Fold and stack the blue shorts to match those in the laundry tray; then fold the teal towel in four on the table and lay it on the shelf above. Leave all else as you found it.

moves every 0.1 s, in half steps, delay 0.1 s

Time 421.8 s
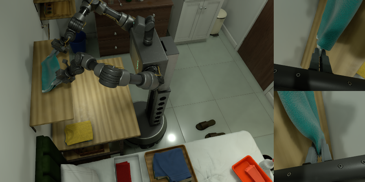C555 R371788513433567468435426483010e435730592 L390788454426566486562574527004e483722423

R506508501 L506508501
R502502500
hold
R502498500500500502500
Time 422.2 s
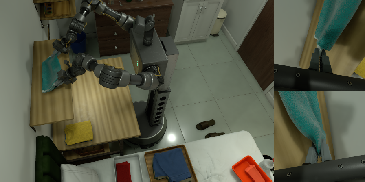C555 R372790513433567468435426483010e435730593 L391790454426566486562574527004e483723423

hold
hold
R502506500498500502500 L504506501500500502500
R508512501 L508512501499500504500
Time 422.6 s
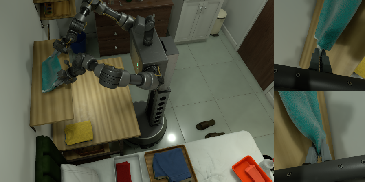C555 R372790513432566468436425483010e434731593 L391790454426566486562574527004e483723423

R511518504497500504500 L514518503499500506500
R515520505 L515520505497498508500e497500504
R516524503499498504500 L515524505497498508500e495500507
R514524503 L513524504497500506500
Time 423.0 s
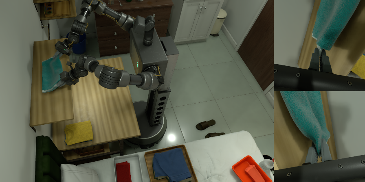C555 R374793513431565467437424484010e434732594 L393793455424563485558577526004e483724422

R511526504497500504500 L513526504497500506500
R511528504 L512528502
R511528504499500504500 L512528502499500504500
R510526502 L510526502499500504500
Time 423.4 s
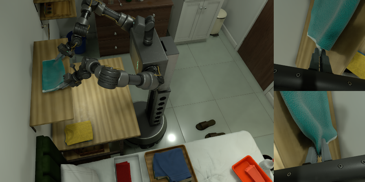C555 R377800514430563466438423484010e432735595 L396800455422560484556579525004e480726423

R508520501 L510522502497500504500
R506514501 L506514503
R504508503 L504506503
hold
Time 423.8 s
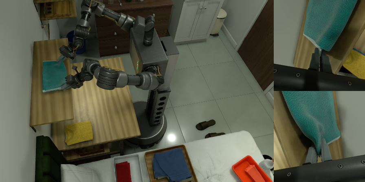C555 R378803514430563466439423484010e431736595 L397803456421559484555580524004e479727423

L500500500
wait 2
R498498500500500500510 L496496497500500502512
R496496499500502500522 L494494497500500502524
R494492497 L495494493
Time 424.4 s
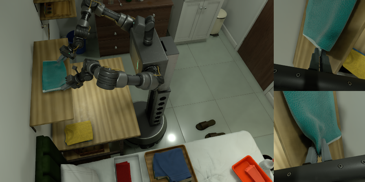C555 R378803514430563466439423484010e431737595 L397803455421558483554581524006e479727423

R494490497500500500526 L496494491500500500527
R496488497 L499492486
R502494500500500500507 L505494485500500500506
R508492501 L511492486
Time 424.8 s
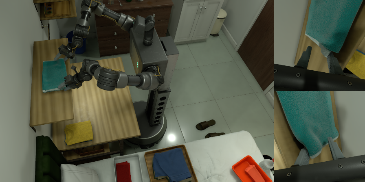C555 R377801514430563467438423484044e431736595 L396802454421558483554581524041e480727422

R517496505 L517494487500500500504
R523494506 L521492494500502498500e518486491
R525496507 L525494498501504496500
R529496507 L526496505
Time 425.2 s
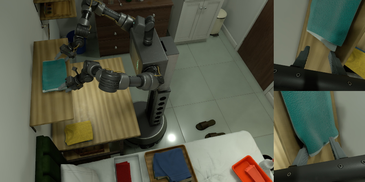C555 R380800515429562467439422485051e432735595 L399800451421559484555580524050e483726419

R531498508500500500503 L526498505500504498504
R531498508 L527498509502508498500
R531498510502500498506 L529494509503510496500
R533494508e513478498 L530492514503510496500
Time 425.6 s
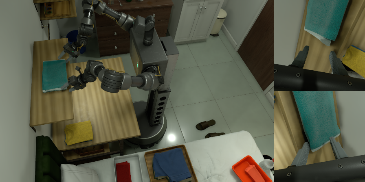C555 R386800516429562467439422485054e434732596 L404800452421560487557579522054e486724416

R537490509500500500503e514474499 L531488518501510496506
R539484511501500496500 L532484524501510494500
R538478513501500492504 L531476528502508490504
R538470513504500489500 L530468534504508489500
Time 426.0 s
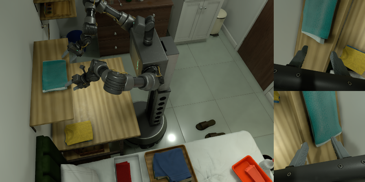C555 R393798518430563467438423484060e436728596 L411797456422563494561577519060e490722414

R541462511504500487505 L528462538504506487504
R539456509504500487500 L524460535504504487500e524464523
R533458508504500487500 L521462532505502485500
R523466506503500486500 L515468527503500486500
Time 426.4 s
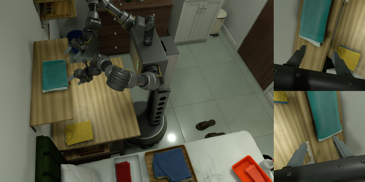C555 R401791520436570469432429482069e442721599 L416790462428569498568571518068e495716416

R513476504502500488500 L511478520502500490500
L503490509501500494500
R500496500 L500498502502500498503
hold
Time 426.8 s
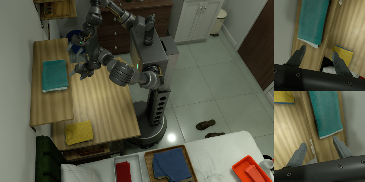C555 R405785521441575470427435481069e445718601 L419785467433575500573565519068e497712419

L500500498500500500500
R502500500
hold
hold
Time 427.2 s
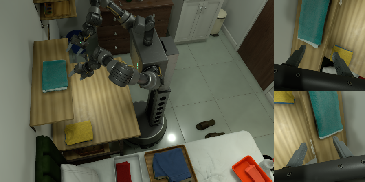C555 R405785521441575470427435481069e445718601 L419785466433575500573565519071e497712419

hold
hold
hold
R517496505500500500516 L517498505500500500513
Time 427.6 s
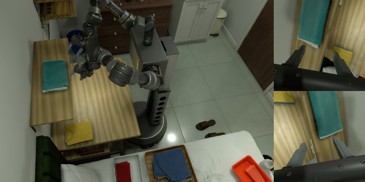C555 R404785521441575470427435481069e445718601 L419785467433575500573565519071e497712419

R535494510500500500533 L537494511500500500530
R554490516 L556490516
R568490518500500500523e531468506 L568488518500500500535
R570490519 L570490519
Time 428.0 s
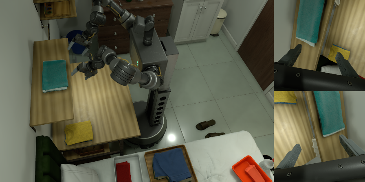C555 R414784524441575469427435481110e449714602 L429784469433575500573565519104e502708420

R564492518 L564492518e536470517
R547496513 L547496513
R529500509 L529500509
R511500504 L511502504
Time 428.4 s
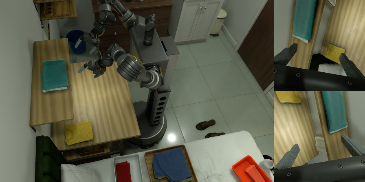C555 R425783527441575470427434481110e454709603 L439783472433574500573566519110e508704422

hold
hold
hold
R502500500
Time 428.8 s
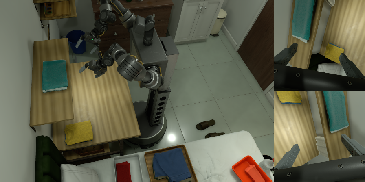C555 R425783527441575470427435481110e454709603 L439783472433575500573565519110e508703422

hold
hold
R502500498 L500500502
hold
L502498500
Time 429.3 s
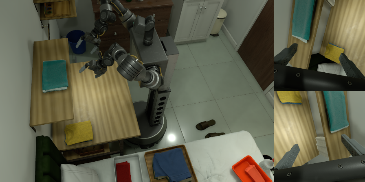C555 R425783527441575470427435481110e454709603 L439783472433575500573565519110e508703422

L502498500
hold
hold
hold
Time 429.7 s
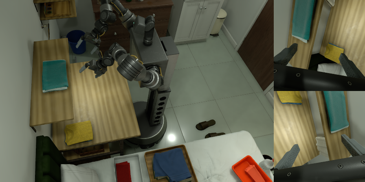C555 R425783527441575470427435481110e454708603 L440783472433575500573565519110e508703422

hold
hold
hold
hold
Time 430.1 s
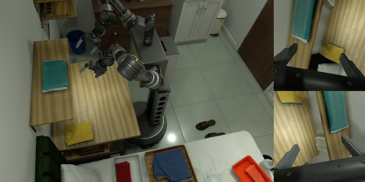C555 R425783527441575470427435481110e454708603 L439783472433575500573565519110e508703422

hold
hold
hold
hold
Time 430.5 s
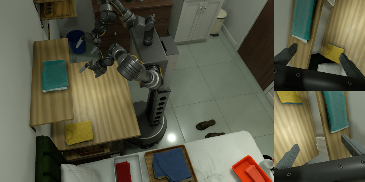C555 R425783527441575470427435481110e454708603 L439783472433575500573565519110e508703422

done
